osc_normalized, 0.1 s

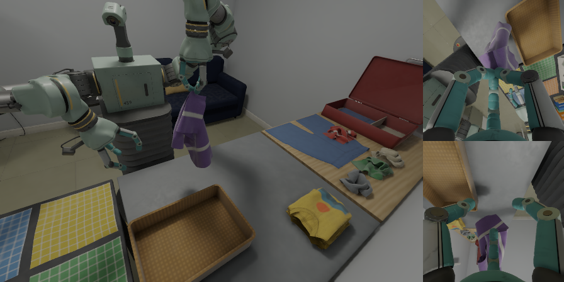R 474 -121 1089, -1 42 -91, -87 44 21, 70, tips 0 -43 147, 38 22 147, -37 22 147. L 472 124 1273, 0 0 -100, 100 0 0, 0, tips 0 10 143, 5 -2 141, -7 -3 143. Base. Camera 959 -130 1492, -65 45 -61, 52 85 8

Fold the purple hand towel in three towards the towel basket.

[0.000, 0.000, 0.000, 0.000, 0.000, 0.000, 0.01, 0.000, 0.000, 0.000, 0.000, 0.000, 0.000, 0.000, 0.000, 0.000, 0.000, 0.000, 0.000, 0.000, 0.000, 0.000, 0.70, 0.000, 0.000, 0.000, 0.000, 0.000, 0.000, 0.000, 0.000, 0.000, 0.000, 0.000, 0.000]
